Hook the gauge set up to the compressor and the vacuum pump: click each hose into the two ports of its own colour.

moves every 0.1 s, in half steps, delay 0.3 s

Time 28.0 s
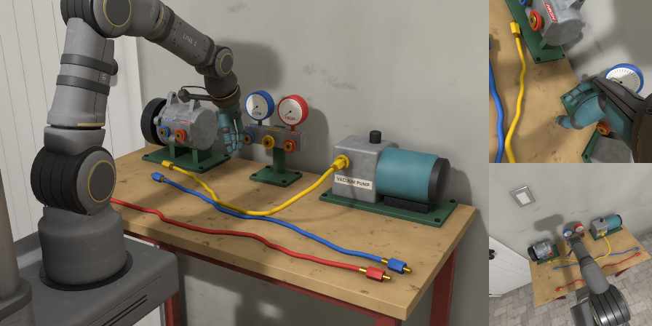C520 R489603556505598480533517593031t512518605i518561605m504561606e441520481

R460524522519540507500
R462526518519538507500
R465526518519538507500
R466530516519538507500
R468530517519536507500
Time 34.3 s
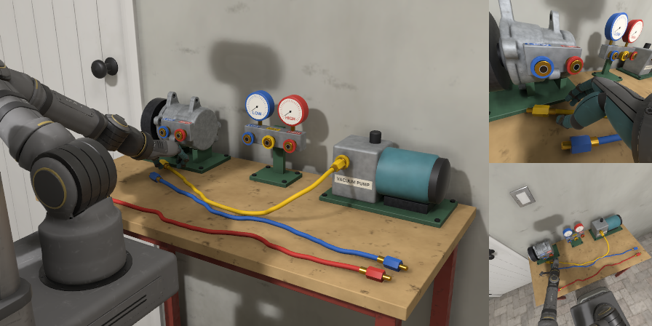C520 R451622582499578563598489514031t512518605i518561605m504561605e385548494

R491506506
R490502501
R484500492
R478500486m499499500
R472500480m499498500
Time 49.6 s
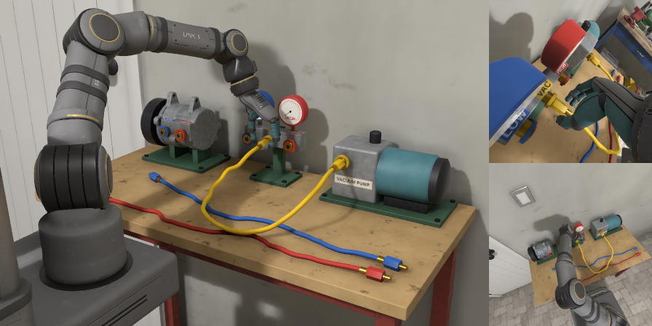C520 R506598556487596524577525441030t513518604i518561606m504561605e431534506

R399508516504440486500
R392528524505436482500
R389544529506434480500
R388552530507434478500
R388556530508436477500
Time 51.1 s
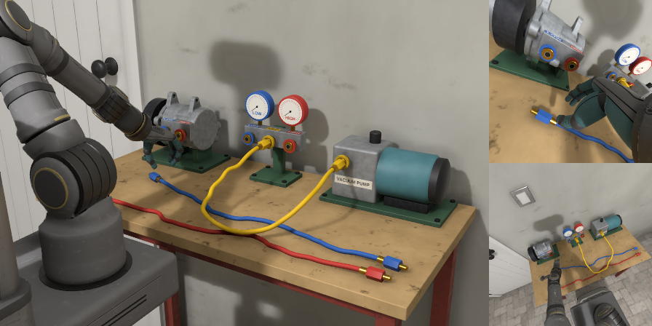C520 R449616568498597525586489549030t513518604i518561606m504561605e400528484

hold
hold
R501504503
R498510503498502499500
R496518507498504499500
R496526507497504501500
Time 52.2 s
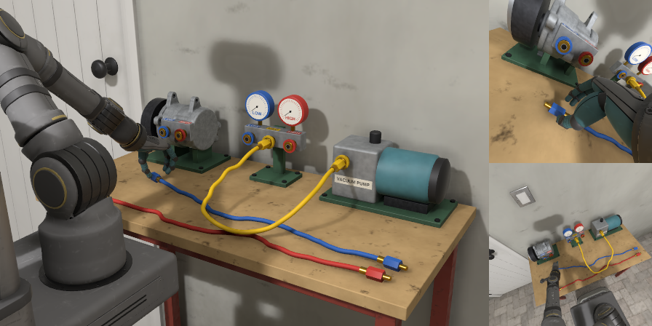C520 R446622570499597524585488551030t513518604i518561606m504561605e396532488

R503502499
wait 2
R503502499t500504501i500494500m500495500
hold
Ri500494500m500495500
Rt499506500i500494500m500495500
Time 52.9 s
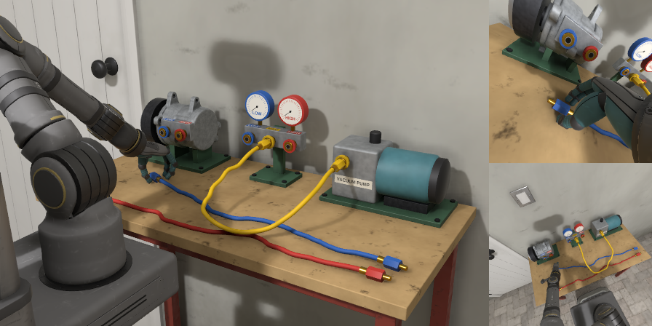C520 R445624570499597524586488550030t513518604i518560606m504561605e395534489

Rt499507499i500494500m500495500
Ri500494500m500495500
Rt499502499i500499499m499495500
Ri500499499m499495500
Rm500497500
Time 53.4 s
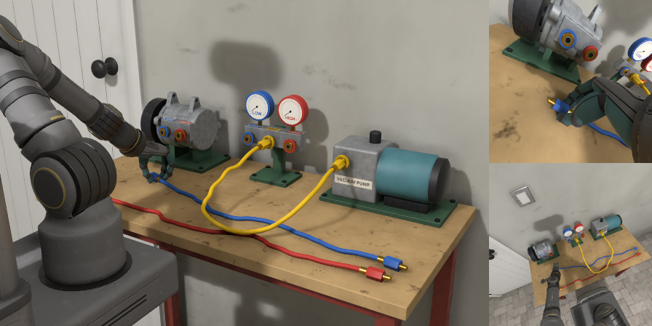C520 R445624569499597524586488550017t513523605i518552606m504553605e395534489

Rt501517495i499486496m500496498
Rt503533486i499476490m501491495
Rt506542476i498470484m501486492
hold
Rt505538478
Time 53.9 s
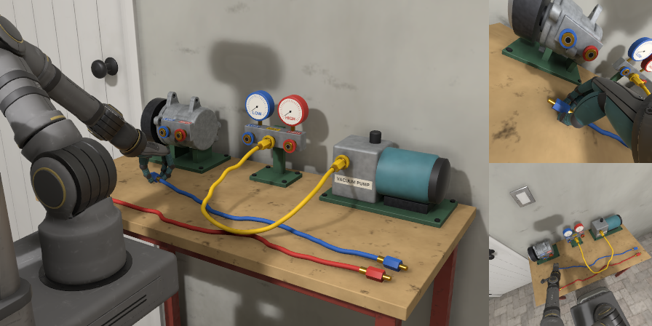C520 R446625570499597524586488550013t513524604i518551606m503549605e395534489

R499496502t504532484i498474487m499489494
R495490504500496500500t503525489i498479491m499491495
R478480512500490500500t503523491i498481492m499492496
R459472524500482500500t503522491i498482492
R430468538500470500500t503522492
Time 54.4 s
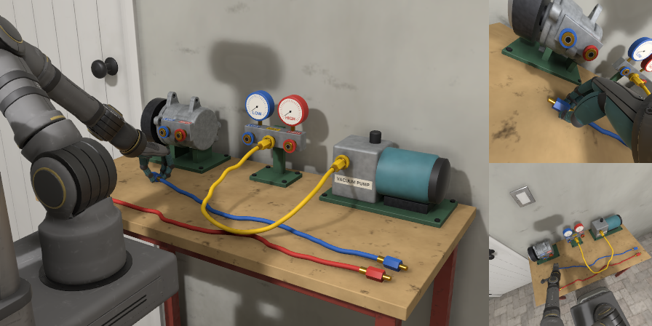C520 R445624570499597524586488550011t513526604i518550606m504549605e395534489

R408468548500464500500t503524491i496481493m501491496
R391466544500468500500t503526490i497481492
R389464533501480503500t503528488i498479491m501490495
R407462516500504504500t504531486i501476489m500489495
R433460505497526508500t504532485
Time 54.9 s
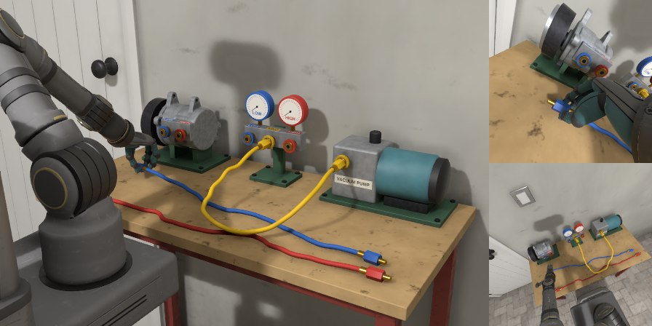C520 R434619575496597524577488563012t512525604i519550606m503549605e397531486

R472464499494544513500
R508470498492556516500
R537476502490562520500m501489494
R549480505489566521500
R553480506489566521500
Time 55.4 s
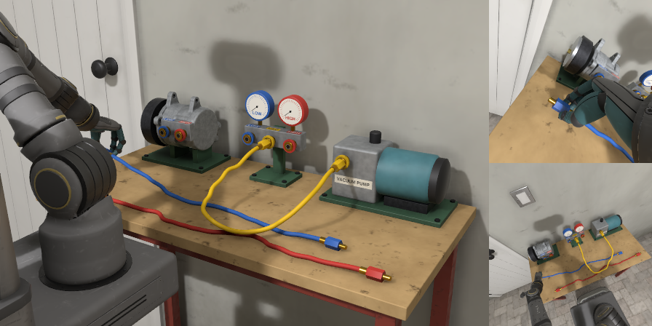C520 R416610579493597523583493556011t512525604i519549606m503549606e396530483

R553482506492566521500
R552484505493566519500
R548486502495568518500t506532485i497476488
R547488501498568515500
R545490500500568512500
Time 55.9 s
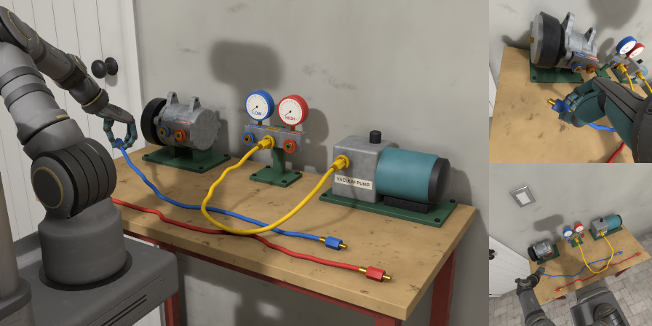C520 R426606580488597520599510509011t512525604i519549606m504549606e399533493

R542492501501568510500t508532486m500488494
R542494501501568510500
R538494500501564510500
R535494501501556510500
R526496500500542507500
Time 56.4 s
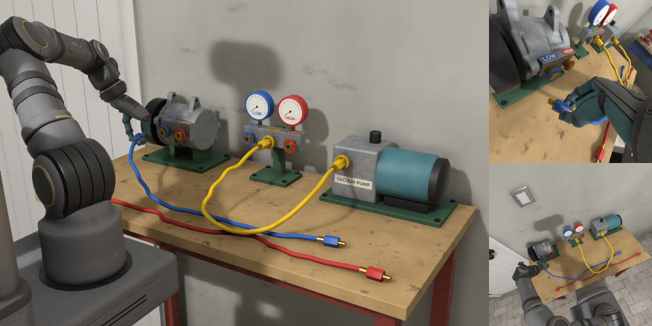C520 R435604581490596525588520458011t512525604i518549606m503549606e403539503

R517496499500528504500
R510498499501514503500
hold
hold
Rt508532485
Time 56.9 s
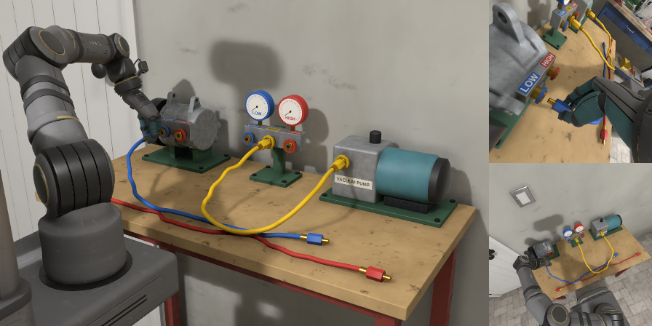C520 R441603581494596529567525430011t513525605i518549606m503548605e407543509

hold
hold
hold
R502498501
R501498506
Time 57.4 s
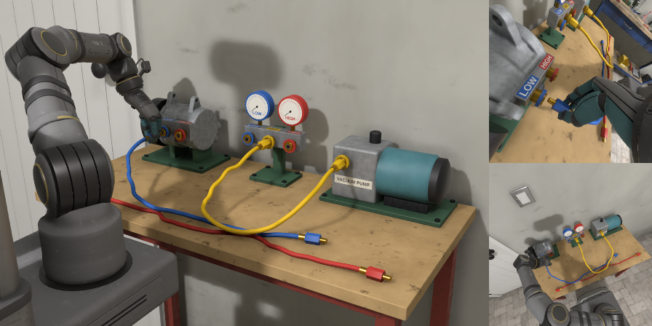C520 R442603582494595529567526430011t514525605i518549606m503548605e407543509

R502500508
R506500509499500502500
R511498509499496502500
R512498510497492501500
R511498509496490502500
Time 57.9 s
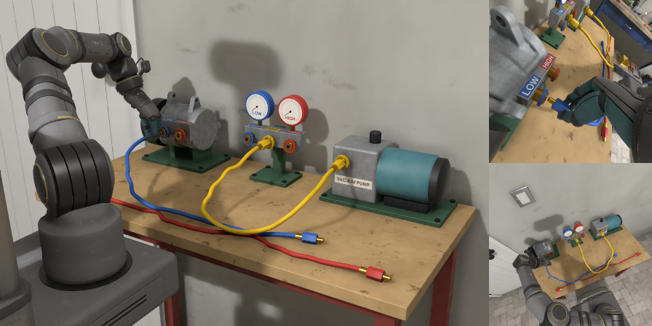C520 R441603582494595529567526430011t514525605i518549606m503548605e407544509

R512498508496492502500
R512498508499492502500
hold
hold
hold
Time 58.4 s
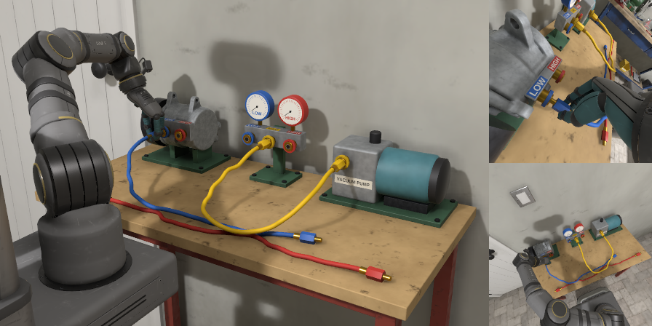C520 R443603584491596526570525433011t513525605i518549606m503548605e409545511

hold
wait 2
R506498506t509541476i499470483m501485491
R507496512t510543474i499469482
R506496516t510543473i499468481
R509494520m499487492
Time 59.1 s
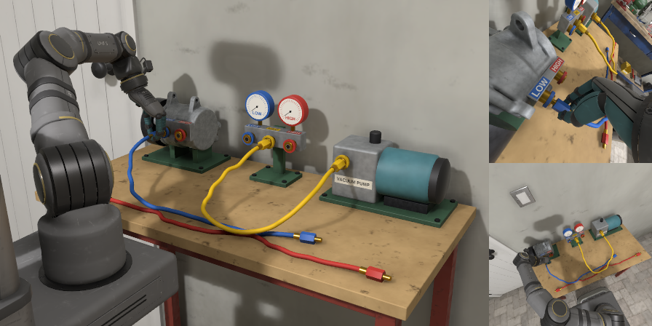C520 R443603584491596526572525435011t514525605i518549606m503548605e409545511

R511494524t504542475i499468482m499486492
R512494526
R511494528
R509494527
hold
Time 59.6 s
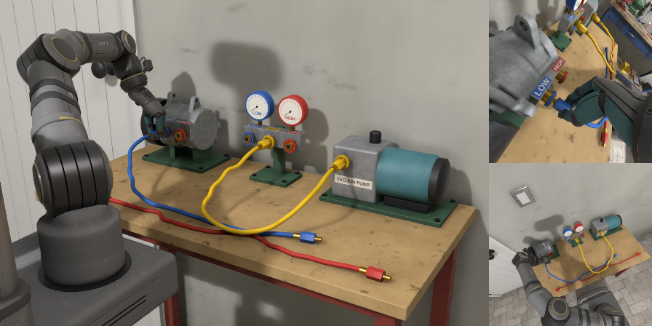C520 R443603585490596525571524434010t513527604i517551607m503549605e411547513

hold
R509498515
R508500505
R508502498
R509502494
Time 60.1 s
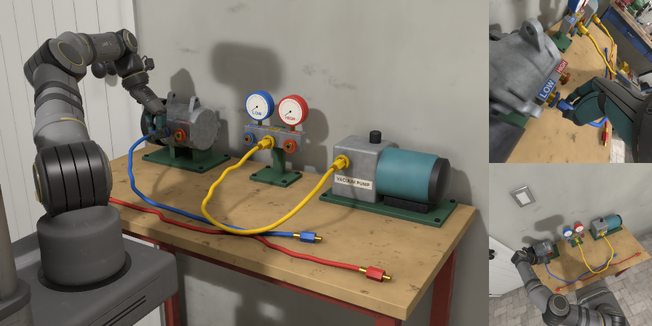C520 R443602587490596525571524433010t508532603i517555608m498553607e413549515

R509502494
R506502494
R505500496500500500500
hold
hold
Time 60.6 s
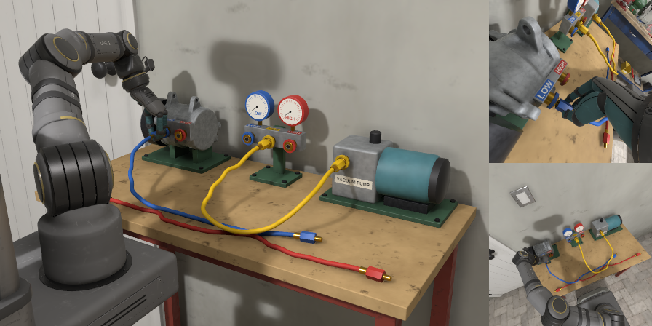C520 R444603586490596526571525434010t508530603i518553607m499553607e411546513

hold
R502498504
R502496508
R502496511
R502496515
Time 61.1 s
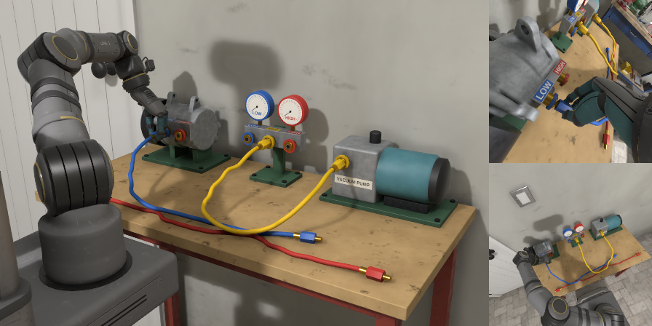C520 R444603586490596526571525435010t508530603i518552607m499552607e411546512

R503494518
R503494521
R503494521
R503492521
R506490520
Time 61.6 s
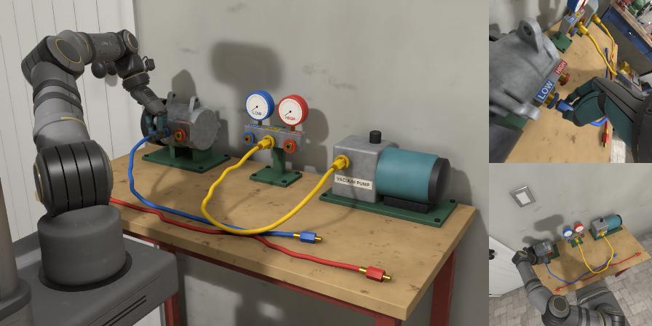C520 R444602586490596525571524434010t508531603i517553607m499552607e412548514

R508490517
R511492516t510535477i499463479
R512494515
R514498516
R514500516
R508502517
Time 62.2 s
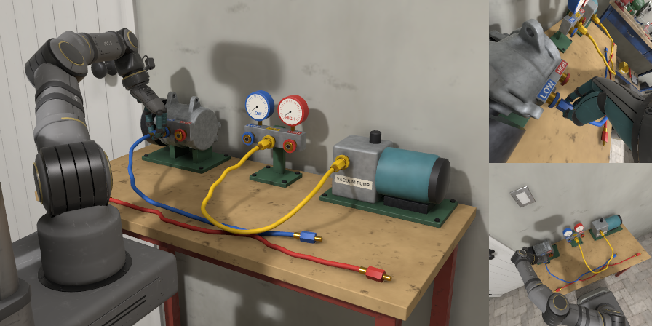C520 R443602587490597524570524433009t508532603i517555608m498554607e413549515

R502502515
R500502519
R499500521
R498498522
R498494522
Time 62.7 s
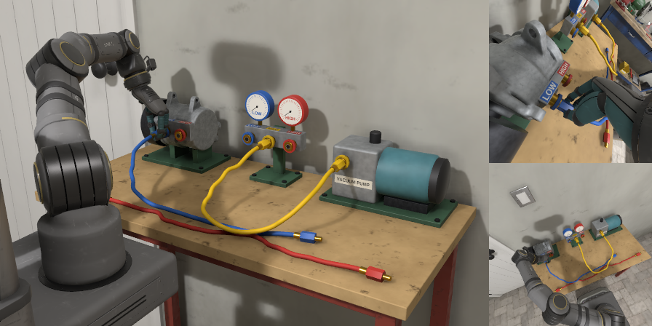C520 R444602588490596525571524433009t507532602i517554607m498554607e413549515

R498492522
R500488522
R503486518
R506486516
R506490516t511531480m507476489
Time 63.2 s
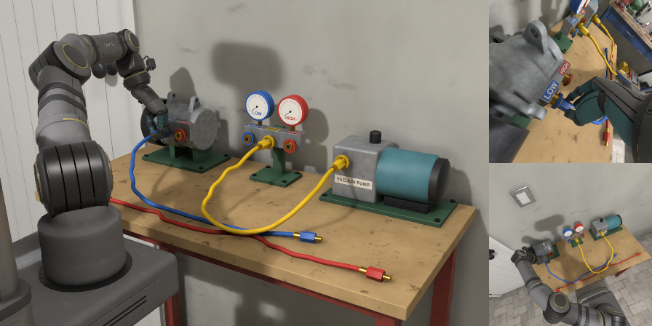C520 R444602588491597524570524433009t507535602i517557608m498556607e414551516

R506496516
R506498509
R506500502
R508500495
R507502493
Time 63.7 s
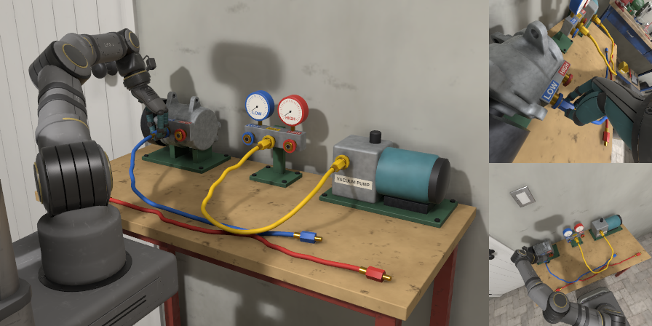C520 R444602588490597524570524433009t506535601i517557608m498556608e414550516

R505502492t511534478i498464481m505479490
R505502492
hold
Ri497467483
hold
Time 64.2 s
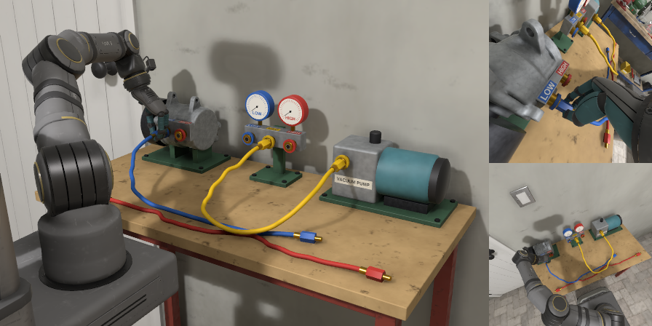C520 R444603587490596526571525434009t508531603i518553607m501553607e412547514

hold
R503500499500500500500
Rt507538476i496469483
hold
R504500500500500500500
R503498499t507538475m497480489
hold
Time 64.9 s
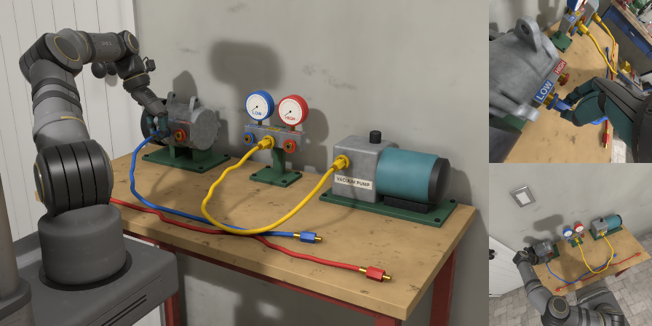C520 R444603586490596526571525434010t511529603i520551607m508553607e411546513

Ri495470484m498481490
Rm503485493
Rt509539476i496466481m503480490
hold
R501500498
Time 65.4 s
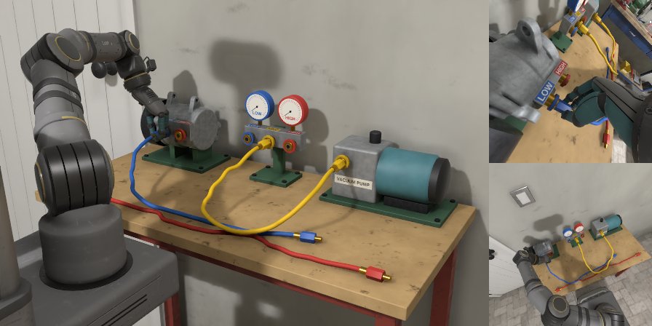C520 R444603586490596526571525434010t510529603i520551607m505552607e411546513

hold
Rt504523491i498481493m501490496
Rt501500500i501500500m501500500
Rt500499500i500501500m500501500
Rt500499500i499502500m500502500
Rt499499499i499502499m500502499
Rt500498499i499502499m500502499
Rt501492500i499508498m500507498
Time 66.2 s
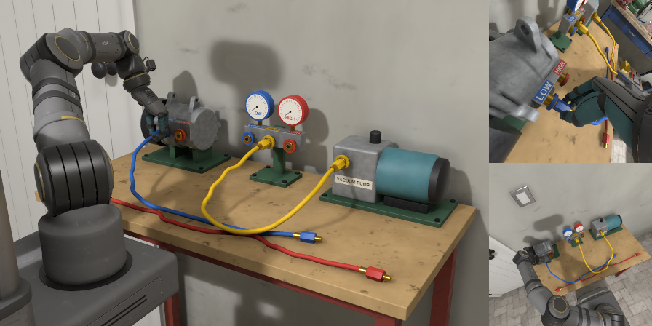C520 R444603586490596526571525434013t511527604i521553607m504553608e411546513

Rt502490501i498509499m500508499
Rt502493501i499506499m500506499
Rt501497501i499502500m500502500
R503498499
R506496502501498498500t501501500i500499500
